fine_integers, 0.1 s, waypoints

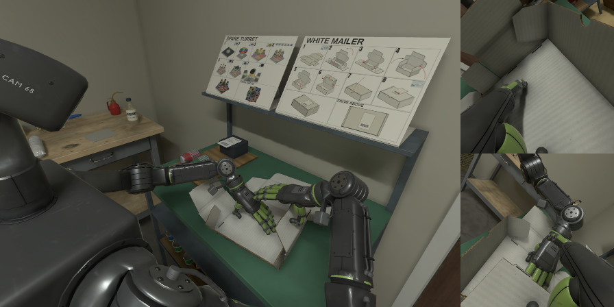R 491 -207 1010, 7 22 -97, 2 98 22, 96, tips 16 17 106, 26 140 100, 4 149 106, -17 142 101, -37 122 87. L 527 -65 877, 2 5 -100, 1 100 5, 96, tips 16 -18 106, 26 -140 100, 4 -151 103, -17 -142 101, -37 -121 87. Base. Camera -3 -370 1501, 72 50 -48, 57 -82 -1
49113,-20709,100973,374,30523,3342,9600,1605,1725,10649,2621,14034,10050,435,14935,10615,-1734,14160,10095,-3741,12205,8659,52661,-6508,87702,136,31196,788,9600,1624,-1772,10612,2648,-14024,10045,398,-15110,10338,-1679,-14152,10066,-3750,-12138,8703,0,0,0

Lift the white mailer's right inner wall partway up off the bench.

49170,-22470,101408,354,30479,4487,9590,1618,1796,10647,2652,14034,10046,475,14906,10632,-1740,14177,10067,-3735,12208,8656,52524,-6215,85760,75,31397,1225,9508,1607,-1757,10658,2648,-14026,10043,183,-14147,11230,-1670,-14123,10149,-3747,-12139,8700,38,-17,-5
